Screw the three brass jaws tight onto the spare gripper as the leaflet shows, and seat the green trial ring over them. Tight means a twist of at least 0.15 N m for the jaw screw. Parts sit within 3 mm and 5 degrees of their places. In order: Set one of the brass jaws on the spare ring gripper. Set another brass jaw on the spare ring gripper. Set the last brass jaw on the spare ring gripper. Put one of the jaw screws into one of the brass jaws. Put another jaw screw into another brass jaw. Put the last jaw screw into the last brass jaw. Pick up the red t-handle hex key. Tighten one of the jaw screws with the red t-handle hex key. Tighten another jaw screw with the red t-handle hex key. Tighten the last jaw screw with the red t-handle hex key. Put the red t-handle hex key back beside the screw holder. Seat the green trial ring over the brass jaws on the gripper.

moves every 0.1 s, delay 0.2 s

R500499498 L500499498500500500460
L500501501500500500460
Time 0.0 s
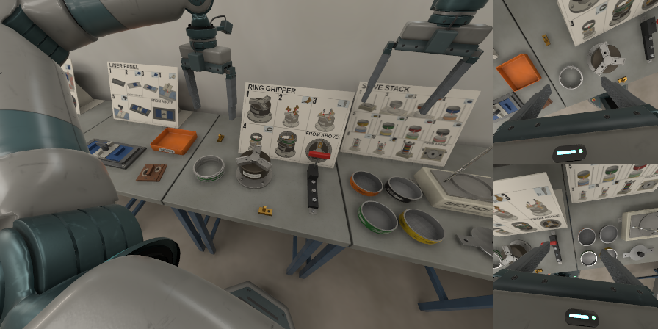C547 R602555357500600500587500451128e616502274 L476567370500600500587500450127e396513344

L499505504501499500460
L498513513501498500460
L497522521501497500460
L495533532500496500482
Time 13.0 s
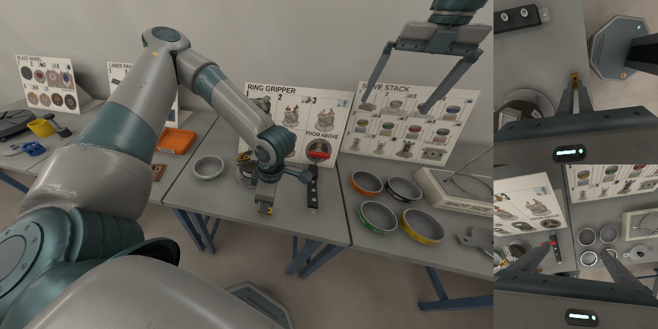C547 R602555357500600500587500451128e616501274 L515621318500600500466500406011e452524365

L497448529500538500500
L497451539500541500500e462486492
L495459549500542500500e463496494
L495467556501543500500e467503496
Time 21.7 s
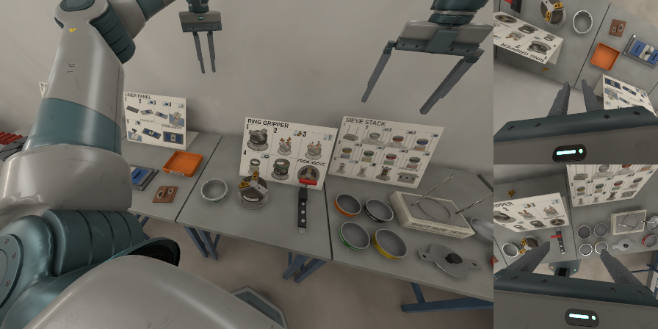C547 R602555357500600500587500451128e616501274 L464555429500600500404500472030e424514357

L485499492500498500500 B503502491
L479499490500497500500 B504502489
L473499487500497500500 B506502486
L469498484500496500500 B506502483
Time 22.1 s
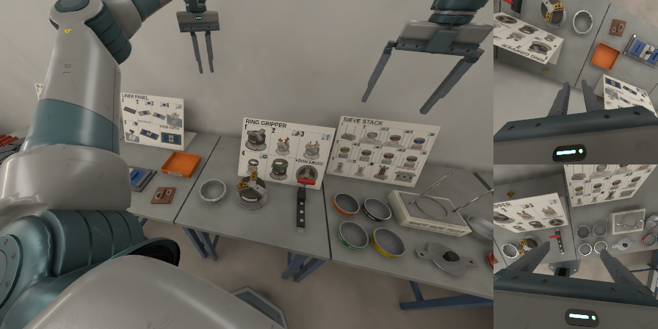C547 R602555357500600500587500451128e617501273 L461555428500600500404500470030e420515357

L466498482500495500500 B507503481
L463498479500494500500 B507503479
L459498477499494500500e465506485 B508503478
L457499476499494500500 B508503477
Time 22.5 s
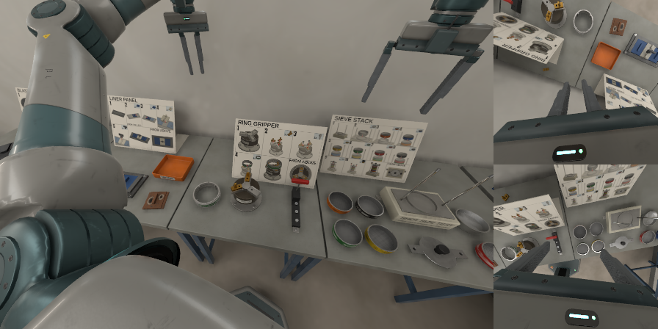C547 R603555357500600500587500451128e616501274 L449555422500600501406501465030e408517353

L457498474499494500500 B509503477
L457499474500494500500 B509503477
L458499473500494500500 B508503477
L459499473500494500500 B508504478
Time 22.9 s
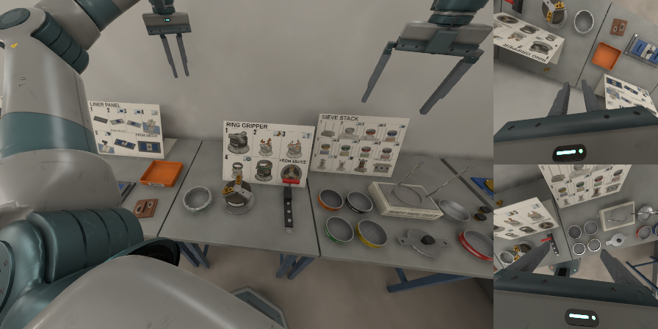C547 R603555357500600500587500451128e617502273 L437555416500600500409501460030e396520348

L461498473499494500500e472509481 B508503479
L463498475499495500500e475506481 B507503480
L467499476499495501500e477502480 B506502482
L472498478500496501500e480501481 B506502485
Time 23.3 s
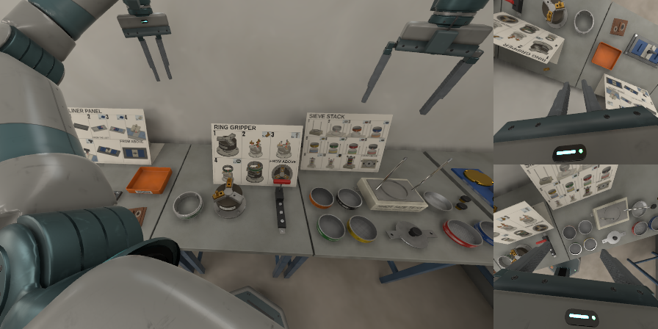C547 R603555357500600500587500451128e617502273 L423555408501600500411501453030e385524340

L476499480500496500500e482500482 B505502487
L481499484e487499487 B504502490
L486499488500498500500e492499492 B502501493
L491499491e496499496 B501501496
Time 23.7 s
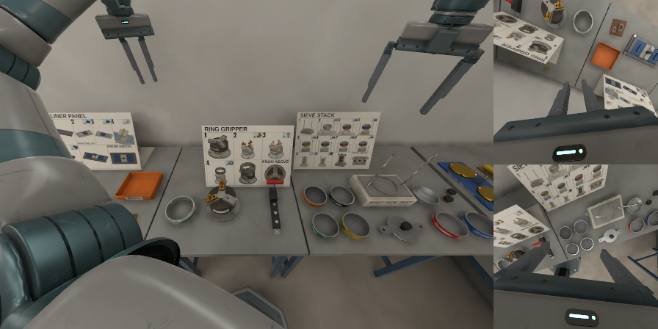C547 R603555357500600500587500451128e617502274 L413555401500600500414501449030e376525333

hold
hold
hold
hold
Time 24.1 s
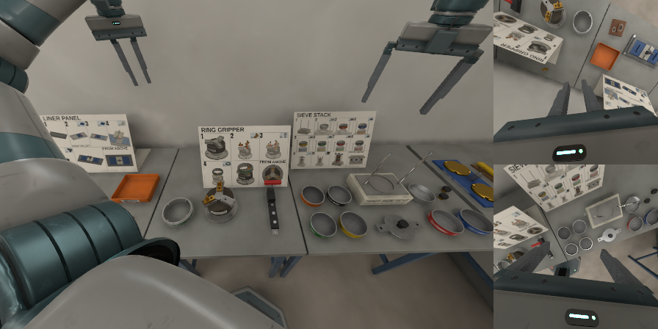C547 R603555357500600500587500451128e617502274 L411555400500600501414500448030e375525331

L503502500500495500500
L505507501500489500500
L510516505500477500500
L516524509500466500500
L522534513500453500500e509501510
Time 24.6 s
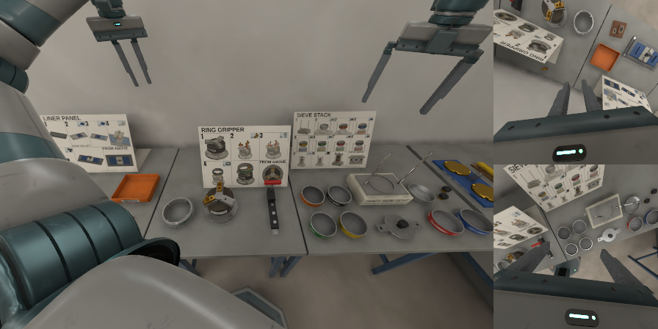C547 R603555357500600500587500451128e617502274 L412557400500600500418500442030e375526332

L527542516500443500500e511500511
L529547518501435500500
L530550518501432499500
L530551518501431499500
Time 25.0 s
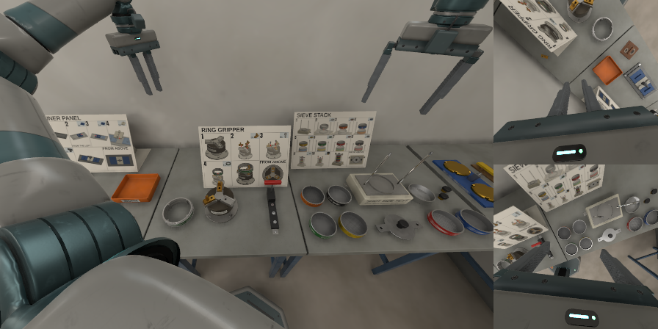C547 R603555357500600500587500451128e617502274 L419568405499600500458499409030e378526335

L530551518501431499500e520502519
L529550518501431499500
L528549518501432499500
L529549518501432499500e525510523
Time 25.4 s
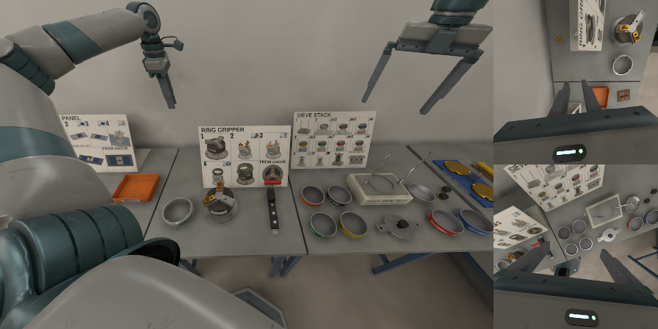C547 R603555357500600500587500451128e617502274 L429587412499600500543500410030e384527340

L528551518501432499500e526517525
L529552518501431499500e528518525
L529552518501430499500e528525525
L528552517501430499500
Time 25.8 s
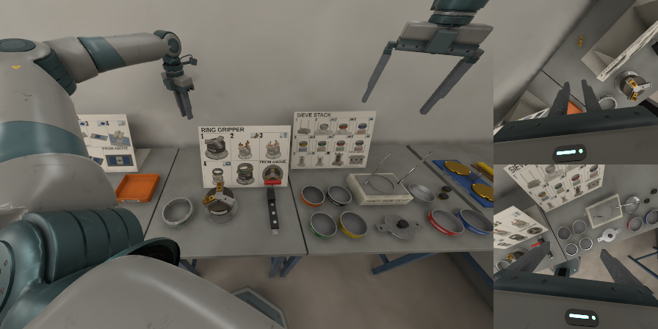C547 R603555357500600500587500451128e617502274 L437602418499600500590500456030e391531347

L528553517501430499500
L527553517501430500500
L527553517501430500500e539519523
L526554516501431500500e540519521
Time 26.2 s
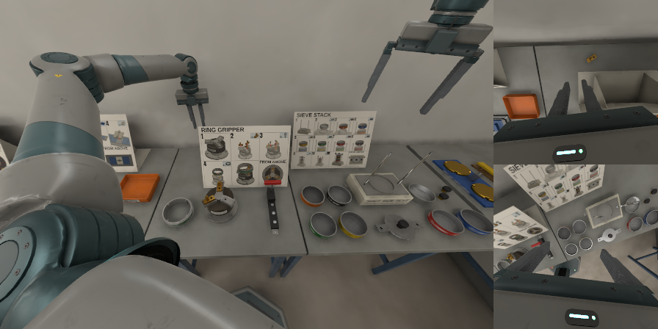C547 R603555357500600500587500451128e617502274 L447622425500600499591501542030e400538355

L525555516501431500500e542522520
L523555515502431500500e542524519
L521554514502432500500e538533516
L518550511502438500500
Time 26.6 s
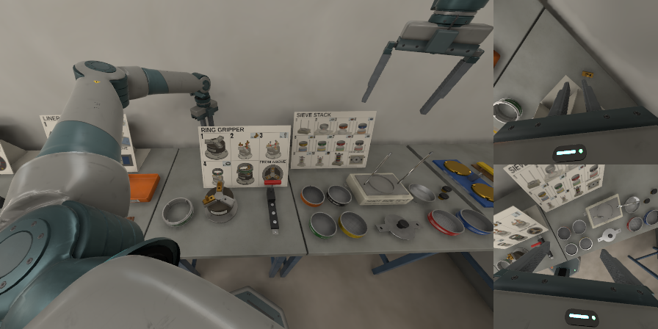C547 R603555357500600500587500451128e616501273 L455640430499600499535501594030e413545361

L513544507501446499500
L508533504501459499500
L505522502501472499500
L502512500501484500500
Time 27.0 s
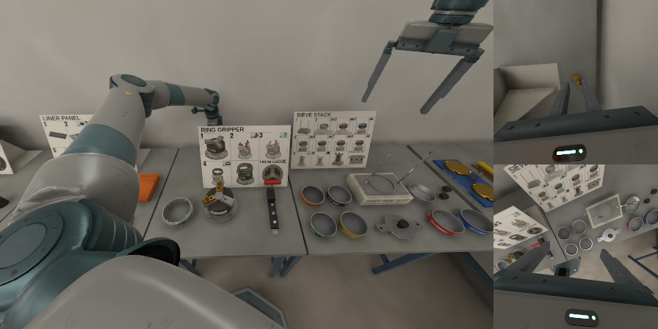C547 R602555357500600500587500451128e616501273 L460654433500600499478501598030e422554364

hold
hold
hold
hold
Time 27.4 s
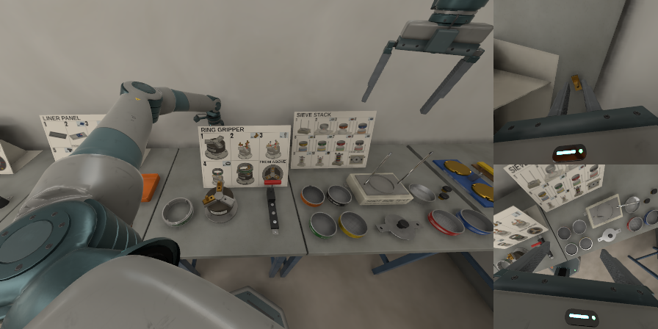C547 R602555357500600500587500451128e616501273 L461659434500600500460500591030e423556365

L501503498
L502509497
L503515497
L502518497
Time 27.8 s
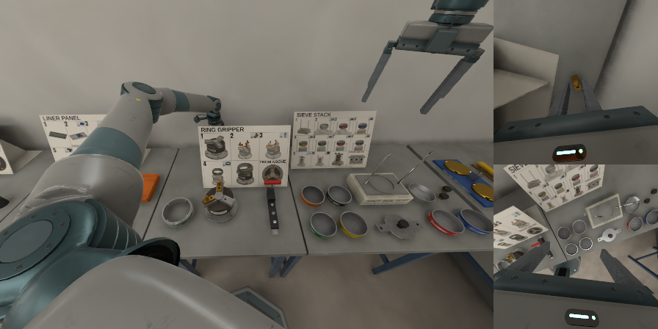C547 R602555357500600500587500451128e616501274 L461661434500600500460500591030e423557365

L501515498
L500510498
L500504499
hold
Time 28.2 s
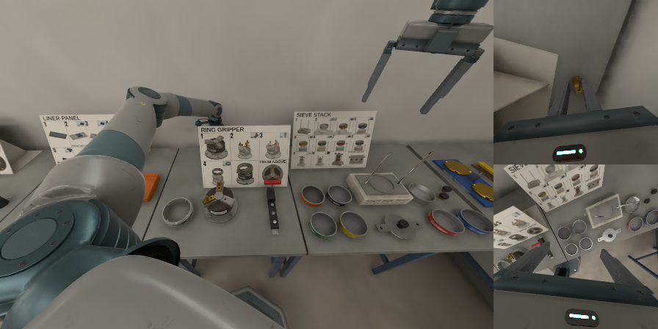C547 R602555357500600500587500451128e616501273 L461666433500600500460500591030e425561365

hold
L501499498500500500470
hold
hold
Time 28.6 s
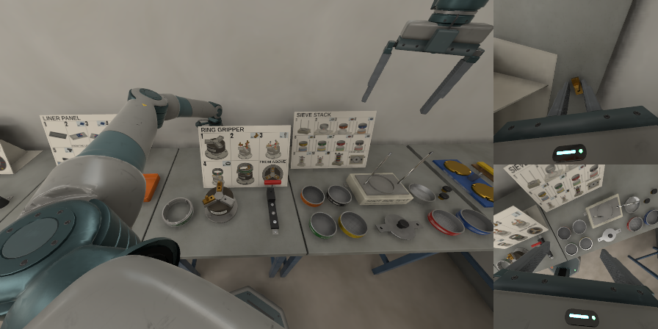C547 R602555357500600500587500451128e616501273 L461666434500600500460500591024e425561365

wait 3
L500493498
L500486498
L500472498
L500459498e493477498
